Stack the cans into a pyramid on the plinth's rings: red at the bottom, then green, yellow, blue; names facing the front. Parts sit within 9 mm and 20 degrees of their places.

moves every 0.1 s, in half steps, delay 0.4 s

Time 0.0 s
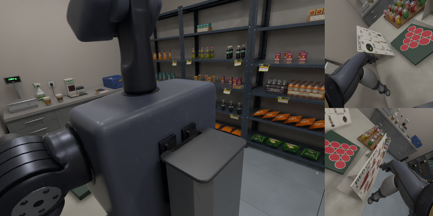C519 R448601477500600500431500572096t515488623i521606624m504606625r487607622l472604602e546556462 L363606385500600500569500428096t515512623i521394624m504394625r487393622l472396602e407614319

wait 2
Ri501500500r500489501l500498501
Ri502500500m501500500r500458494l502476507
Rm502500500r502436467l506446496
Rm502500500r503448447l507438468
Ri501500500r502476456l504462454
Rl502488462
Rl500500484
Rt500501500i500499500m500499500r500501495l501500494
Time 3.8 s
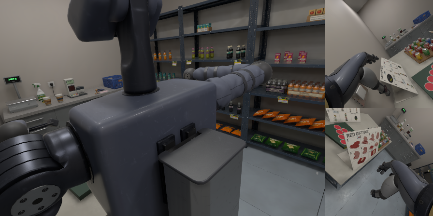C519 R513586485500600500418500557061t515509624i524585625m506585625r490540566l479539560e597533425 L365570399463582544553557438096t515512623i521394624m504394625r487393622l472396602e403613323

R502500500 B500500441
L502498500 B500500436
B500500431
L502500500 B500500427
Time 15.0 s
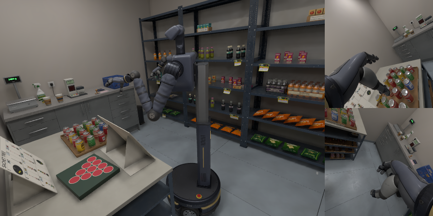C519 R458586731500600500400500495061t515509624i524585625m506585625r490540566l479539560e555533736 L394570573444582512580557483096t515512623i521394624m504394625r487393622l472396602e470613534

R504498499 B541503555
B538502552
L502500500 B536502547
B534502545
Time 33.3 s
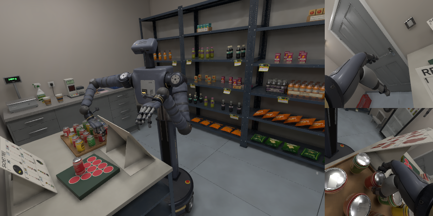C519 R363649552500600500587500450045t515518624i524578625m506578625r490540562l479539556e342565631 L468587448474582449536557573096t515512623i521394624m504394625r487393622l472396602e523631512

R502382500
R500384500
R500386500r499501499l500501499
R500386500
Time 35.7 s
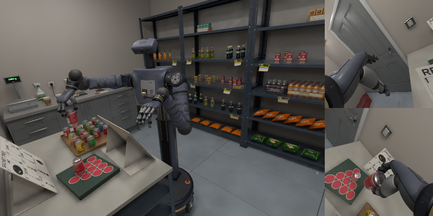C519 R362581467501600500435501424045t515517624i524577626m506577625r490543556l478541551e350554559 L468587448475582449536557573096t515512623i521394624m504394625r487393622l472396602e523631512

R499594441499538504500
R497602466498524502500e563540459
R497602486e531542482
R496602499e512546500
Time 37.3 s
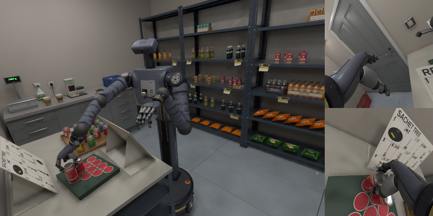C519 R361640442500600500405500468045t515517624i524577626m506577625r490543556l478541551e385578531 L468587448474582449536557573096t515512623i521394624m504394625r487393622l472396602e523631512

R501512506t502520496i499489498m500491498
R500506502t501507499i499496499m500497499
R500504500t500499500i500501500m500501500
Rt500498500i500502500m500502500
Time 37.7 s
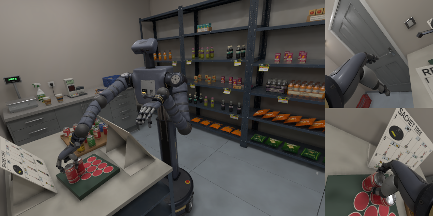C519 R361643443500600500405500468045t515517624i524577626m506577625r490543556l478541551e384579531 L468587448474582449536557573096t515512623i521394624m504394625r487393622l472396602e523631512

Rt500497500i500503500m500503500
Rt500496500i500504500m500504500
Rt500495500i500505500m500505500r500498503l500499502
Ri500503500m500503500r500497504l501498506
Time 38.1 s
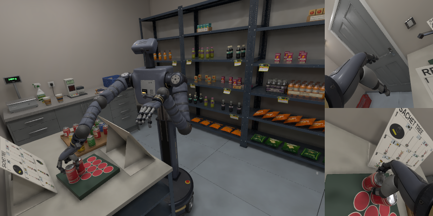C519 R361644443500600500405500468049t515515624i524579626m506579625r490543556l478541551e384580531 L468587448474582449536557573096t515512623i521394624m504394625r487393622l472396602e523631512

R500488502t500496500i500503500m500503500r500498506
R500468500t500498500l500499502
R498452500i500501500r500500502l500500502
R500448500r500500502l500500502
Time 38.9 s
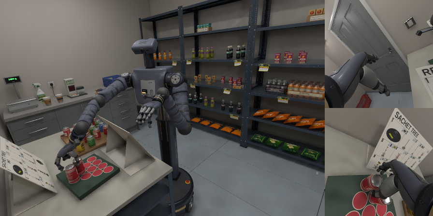C519 R361634443500600499405500468062t515508625i524585626m506585625r490540563l478539558e381576532 L468587448474582449536557573096t515512623i521394624m504394625r487393622l472396602e523631512

hold
hold
hold
Re499486496
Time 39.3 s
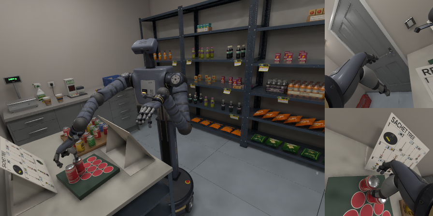C519 R361633443500600500405500468062t515508624i524585626m506585625r490540566l479539559e380574532 L468587448474582449536557573096t515512623i521394624m504394625r487393622l472396602e523631512

Re499476494
R500498500e499478496
Re501478494
Re501476496
hold
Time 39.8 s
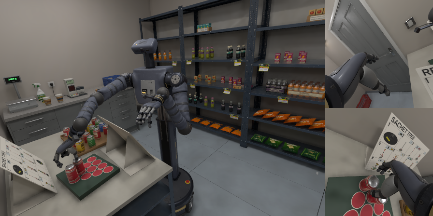C519 R361633443500600500405500468062t515508624i524585626m506585625r490540566l479539559e380571532 L468587448474582449536557573096t515512623i521394624m504394625r487393622l472396602e523630512

hold
hold
R500486500
R500468500502500502500
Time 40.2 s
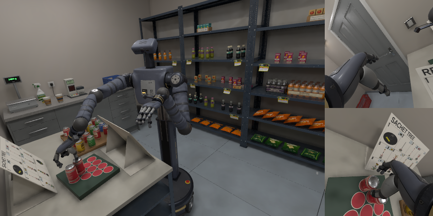C519 R361632443500600500405500468062t515508624i524585626m506585625r490540566l479539559e380567531 L468587448474582449536557573096t515512623i521394624m504394625r487393622l472396602e523631512

R500432502
R501404506500496500500
R499390527500484498500e439428540
R501392549500470500500e418422561
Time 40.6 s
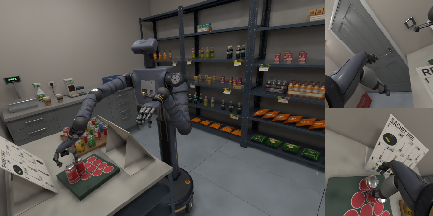C519 R361629443500600500405500468062t515508624i524585626m506585625r490540566l479539559e380566531 L468587448474582449536557573096t515512623i521394624m504394625r487393622l472396602e523631512

R500400571500456500500
R501410587502444498500
R501418602502434498500
R504434617502424500500
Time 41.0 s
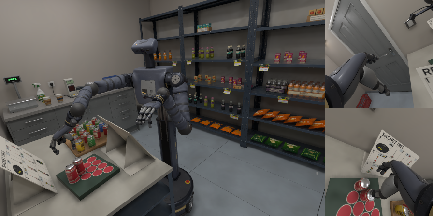C519 R361608448499600500410499457062t515508624i524585626m506585625r490540566l479539559e368552538 L468587448474582449536557574096t515512623i521394624m504394625r487393622l472396602e523631512

R505454629502416500500e422498656
R504476636502412498500e438512663
R504492638502410498500e455528659
R504500638502410498500e474532650
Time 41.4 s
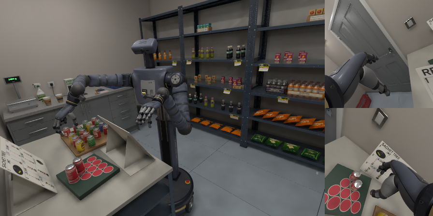C519 R362589472499600500446500416062t515508624i524585626m506585625r490540566l479539559e348544565 L468587448474582449536557573096t515512623i521394624m504394625r487393622l472396602e523631512

R504502636502410498500
R504500636502410498500
R504500636502410498500
R504502636502410498500
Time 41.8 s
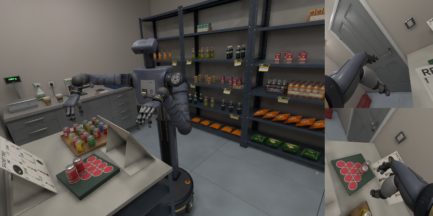C519 R363587498499600501500501400062t515508624i524585626m506585625r490540566l479539559e338548598 L468587448474582449536557573096t515512623i521394624m504394625r487393622l472396602e523631512

R502510636502410498500
R502534636502410498500
R504558636502410498500
R504580636504410499500
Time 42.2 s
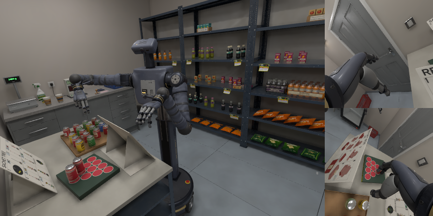C519 R363587531499600500568501427062t515508624i524585626m506585625r490540566l479539559e339555621 L468587448474582449536557573096t515512623i521394624m504394625r487393622l472396602e523631512

R503594634504410499500
R502600626504412497500
R503602609502418498500
R502602573502434500500
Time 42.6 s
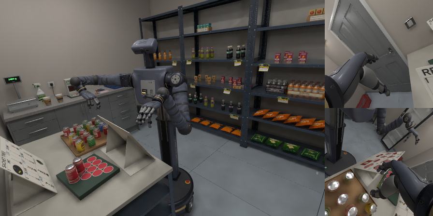C519 R364598557499600500597501476062t515508624i524585626m506585625r490540566l479539559e344558637 L468587448474582449536557573096t515512623i521394624m504394625r487393622l472396602e523631512

R499600539502454500500
R499594515502474500500
R499584504
R500558502
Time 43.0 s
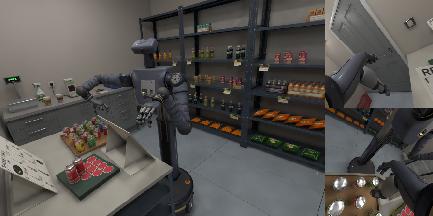C519 R365620579500600499594501533062t515508624i524585626m506585625r490540566l479539559e348558643 L468587448474582449536557573096t515512623i521394624m504394625r487393622l472396602e523631512

R500530502
R500512502
hold
hold
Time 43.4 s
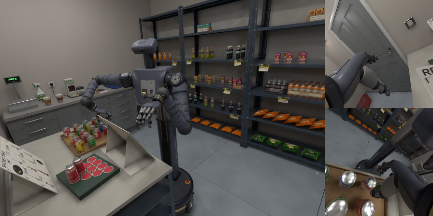C519 R364637581500600500590500544062t515508624i524585626m506585625r490540566l479539559e345560638 L468587448475582449536557574096t515512623i521394624m504394625r487393622l472396602e523631512

hold
hold
R500522500
R502544500t500501500
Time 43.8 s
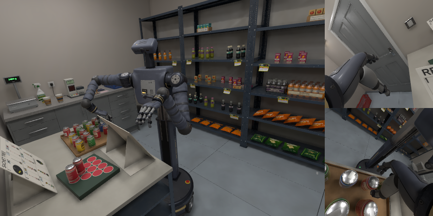C519 R364639581500600500590500544062t515508624i524585626m506585625r490540566l479539559e345560638 L468587448474582449536557573096t515512623i521394624m504394625r487393622l472396602e523631512

R500546500t500505500i499498500m500497500r500500499
R500536500t500503500i500497500r500499500
R500522500t500510500i500489500m500489500r500500501
R500510500t500511500i500488500m500488500r500500501
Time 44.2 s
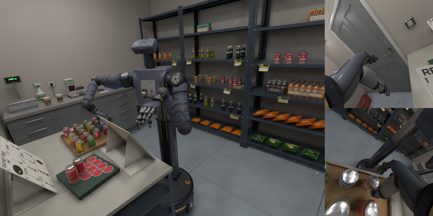C519 R365643581500600500590500544062t515508624i524585626m506585625r490540566l479539559e344561636 L468587448474582449536557573096t515512623i521394624m504394625r487393622l472396602e523631512

Rt500511500i500488500m500489500
Rt500504499i500499499m500499499r500500499
Rt501515498i499495499m500495498r500500497l500500498
Rt502525495i498491498m500491497
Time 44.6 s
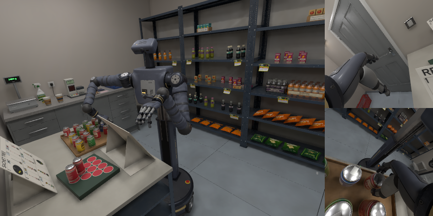C519 R364649581500600500590500544047t515514625i524577626m506577626r490540566l479539559e343562634 L468587448474582449536557573096t515512623i521394624m504394625r487393622l472396602e523631512

R500498500t502526494i498488498m500488497r500500497l501500497
R502486500t502527493i499485497m500486496r500500497
R502468500t502526494r500500497l501500498
R500432500r500500497l500500498
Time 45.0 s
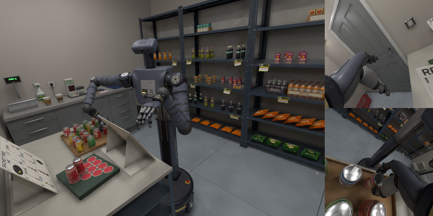C519 R364649581500600500590500544046t515516624i524577625m506577625r490540564l479539558e343562634 L468587448474582449536557573096t515512623i521394624m504394625r487393622l472396602e523631512

R500400500r500500497l500500498
R502384500500502500500
R502382500500508500500t502527494r500501497l500501498
R502382498502520500500
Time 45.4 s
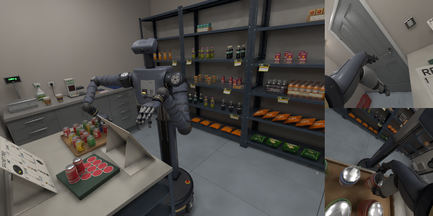C519 R364641581500600500590500544045t516516624i525577625m506577625r490540561l479539555e344560637 L468587448475582449536557573096t515512623i521394624m504394625r487393622l472396602e523631512

R500382490502532500500
R503384465500540500500r499501499l500501499
R506384434500546500500
R509384398500548500500
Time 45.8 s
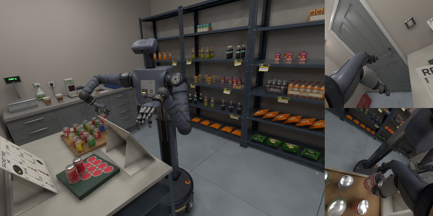C519 R365613580500600500594500534045t516516624i525577625m506577625r491541557l479540553e348557644 L468587448474582449536557573096t515512623i521394624m504394625r487393622l472396602e523631512

R512386373500548498500r500501499l500501499
R512398363500548498500e460484388 Le500500500
R512416363500548500500
R515448365500548502500
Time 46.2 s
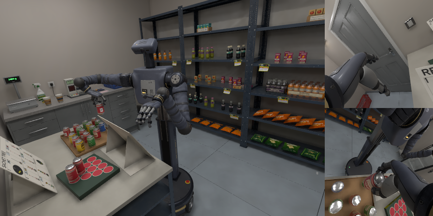C519 R366587564499600500600501501045t516516624i525577625m506577625r490541557l478541552e345557638 L468587448474582449536557573096t515512623i521394624m504394625r487393622l472396602e523631512

R515480367500548500500
R513496365498548500500
R510504364498550500500e501482412
R510504362498550502500e507478411
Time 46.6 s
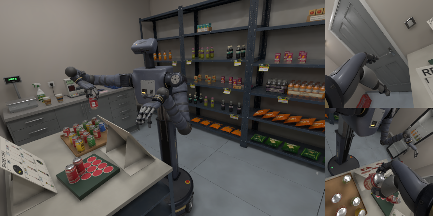C519 R368573538500600501596500471045t516516624i525577625m506577625r490542556l478542551e338553614 L468587448475582449536557573096t515512623i521394624m504394625r487393622l472396602e523631512

R510504364498548502500e513480408
R512510363498548502500e519484407
R510520364498550502500e525486408
R510546364498550502500e530496411
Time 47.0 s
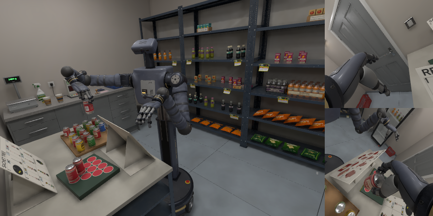C519 R371572509501600501579500439045t516516624i525577625m506577625r490542556l478542551e338550594 L468587448475582449536557573096t515512623i521394624m504394625r487393622l472396602e523631512

R508574364498548502500e535506410
R509596366498548502500
R508604374496548503500
R507608399496548503500
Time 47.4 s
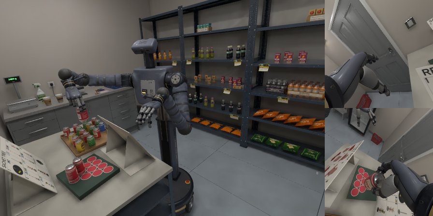C519 R374576480501600501552501415045t516516624i525577625m506577625r490542556l478542551e343547573 L468587448475582449536557573096t515512623i521394624m504394625r487393622l472396602e523631512

R503606430499548504500
R499604465499548504500e523520469
R496604491498546502500
R496604501498536502500
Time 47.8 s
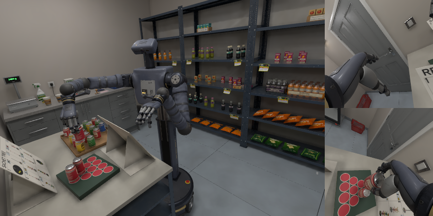C519 R377600451501600501515501401045t516516624i525577625m506577625r490542556l478542551e353552554 L468587448475582449536557574096t515512623i521394624m504394625r487393622l472396602e523631512

R498604502498526502500
R498598502498514502500
R498588502500506500500e509538494
R500560502
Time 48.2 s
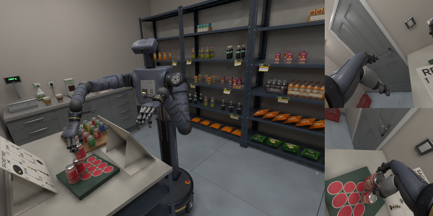C519 R377622448500600501486501401045t516516624i525577625m506577625r490542556l478542551e357558549 L468587448474582449536557573096t515512623i521394624m504394625r487393622l472396602e523631512

R500530502
R500510502
hold
hold
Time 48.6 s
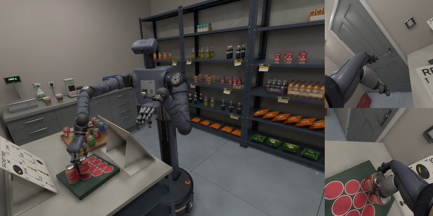C519 R377638448500600500481500402045t516516624i525577625m506577625r490542556l478542551e359567547 L468587448475582449536557574096t515512623i521394624m504394625r487393622l472396602e523631512

hold
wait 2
R500496500
hold
hold
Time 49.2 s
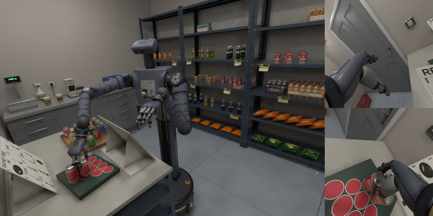C519 R377639449500600500481500402045t516516624i525577625m506577625r490542556l478542551e360567547 L468587448474582449536557573096t515512623i521394624m504394625r487393622l472396602e523631512

hold
R498506502
R496514503
R494516501
R496512501t502521496i498489498m500490497r500501500
R500508500t501507499i499496499m500496499
